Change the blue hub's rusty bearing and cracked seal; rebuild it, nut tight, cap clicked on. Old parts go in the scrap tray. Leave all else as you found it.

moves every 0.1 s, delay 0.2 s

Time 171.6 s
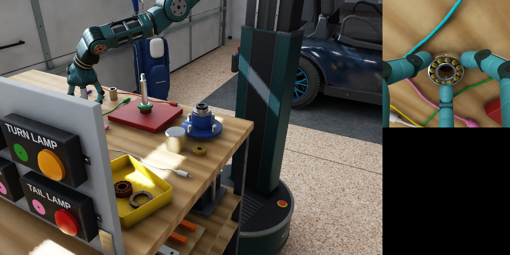C529 R412612487500600500597500474040t500472652i524514652m475514652e485534510

R500492500i479488489
R501486500
R505475499500499501500
R513466497500498500500
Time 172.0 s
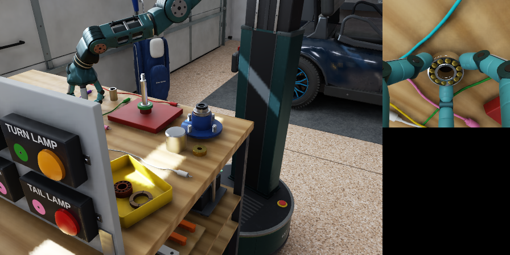C529 R412611487500600500597500474036t500473651i522513651m477513651e486535510

R523461496500496500500
R530459495500494500500
R536461494500493499500
R539463493500493499500
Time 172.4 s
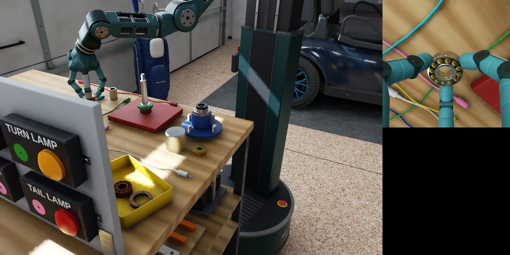C529 R417598486499600500597501477036t500473651i522513651m477513651e494543512

R541466492501493499500
R543469492501492499500
R544471492500492499500
R545473492500492499500
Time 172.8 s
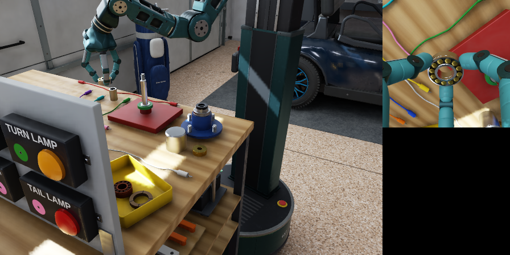C529 R433583483499600500599501487036t500473651i522513651m477513651e503551513

R545477492500491499500
R542483492500492499500
R532492494500494499500
R521500496500496500500
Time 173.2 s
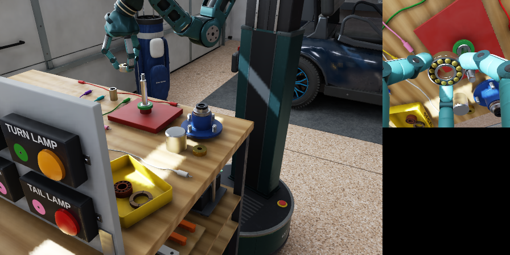C529 R449573480499600500600501498036t500473651i522513651m477513651e511555512

R510502498
hold
R499500500500500499500
hold
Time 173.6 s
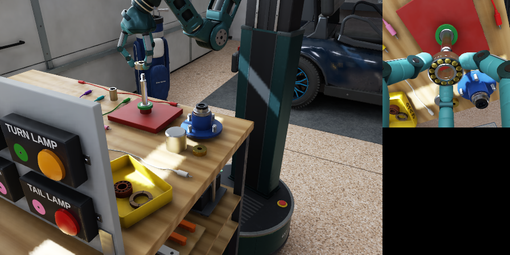C529 R462570478499600499600501506036t500473651i522513651m477513651e517558512

Rm520489490
R500501500
R500508500
R501516500
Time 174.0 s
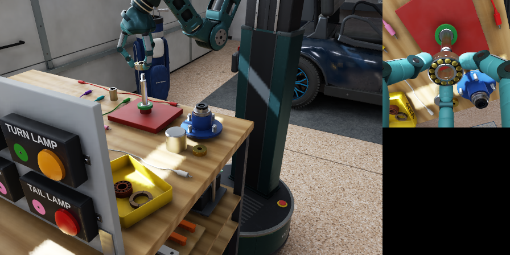C529 R462570478500600500600500506036t500473651i522513651m477513651e516557512

R501520500
R500521500
R500520500
R500521500
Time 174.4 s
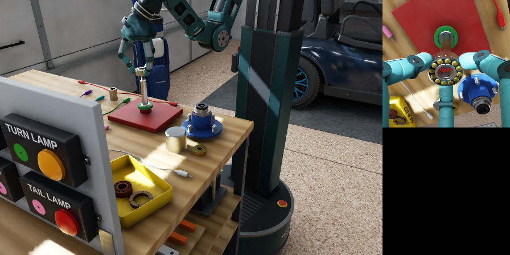C529 R462576478500600500600500506036t500473651i522513651m477513651e519559514

R500523500
R501525500
R500526500
R500526500
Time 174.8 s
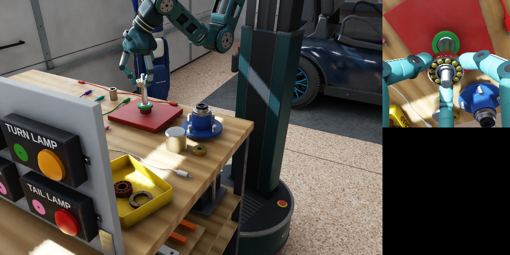C529 R462585478500600500600500506036t500473651i522513651m477513651e522561517

R500522501
R500517501
R500512500
R500509500m520489491
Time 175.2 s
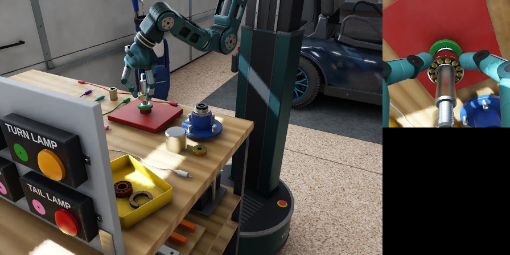C529 R462596478500600500600500506036t500473651i522513651m477513651e526563520

R500505500
hold
hold
Rt500512495i484490492m515492493
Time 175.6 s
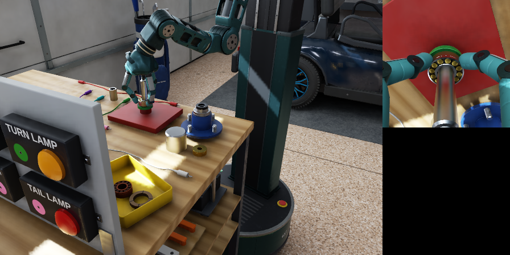C529 R462600478500600499600500506036t500473651i522513651m477513651e527563521

Rt500504498i494497498m505497498
Rt500499500i501500500m499500500
Rt500499500
Rt500499500i501501500m499501500
Rt500498500i502501500m498501500
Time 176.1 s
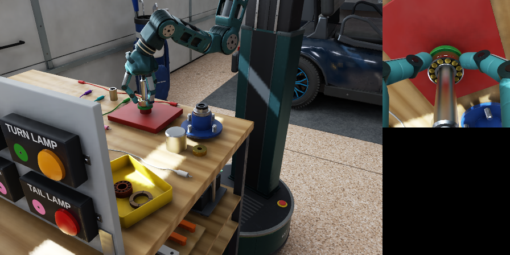C529 R462600478500600499600500506038t500472651i523513651m476514651e527563521

Rt500495500i505503500m495503500
Rt500494501i506503501
R500499500m496502501
R500497500i503502501
R500488500m498501501
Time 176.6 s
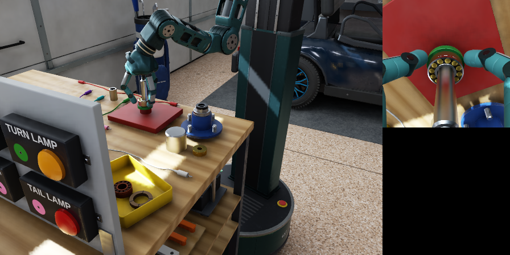C529 R462600478500600499600500506049t500467651i528516651m471517652e527563521

R500478500
R500467500t500499500
R500460500
R500457500
